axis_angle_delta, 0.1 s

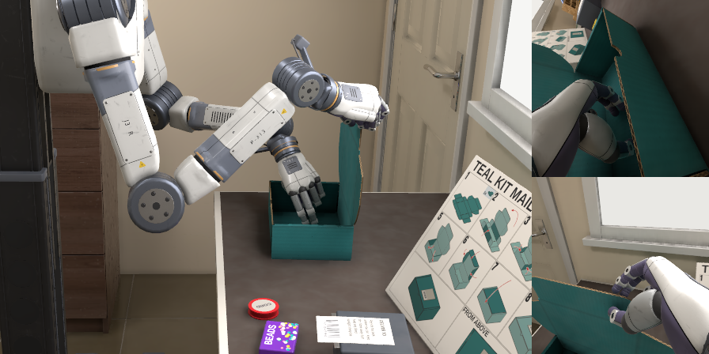R 556 -98 283, 22 65 -72, 97 -5 25, 20, tips 15 31 124, 24 66 125, 6 67 124, -10 41 65, -21 39 59. L 483 32 19, 39 -2 -92, -8 100 -6, 45, tips 15 -17 124, 23 -77 126, 6 -76 126, -10 -40 66, -21 -39 59. Base. Camera 240 -1583 720, 9 93 -35, 100 -8 3

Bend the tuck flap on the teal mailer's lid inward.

right position: 0.1 0.0 -0.2; rotation: 0.25 0.80 -0.54 0.1; gripper: 1.7; thumb: 0.0 0.2 0.1; index: 0.0 -0.3 0.1; middle: 0.0 -0.3 0.1; ring: 0.0 0.0 0.1; little: 0.0 0.0 0.1
left position: -0.2 0.1 -1.0; rotation: -0.43 0.90 0.00 1.0; gripper: 4.4; thumb: 0.8 0.0 0.1; index: 0.1 0.2 0.0; middle: 0.0 0.0 0.0; ring: 0.0 0.0 -0.1; little: 0.0 0.0 0.0
base: 0.0 0.0 0.0
